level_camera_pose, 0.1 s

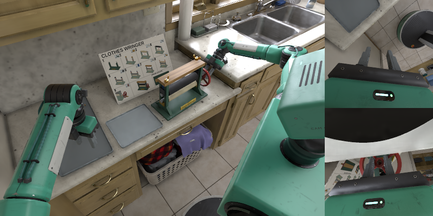R 257 767 987, -54 71 -46, 64 0 -77, 26. L -257 572 378, 1 100 -1, 97 -1 -24, 44. Base. Camera 856, 0 73 68, 100 0 0
R564692497446571454564500423026 L436643344501600499597499476044 B500500500

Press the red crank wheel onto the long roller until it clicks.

R563691496446570454564500423000
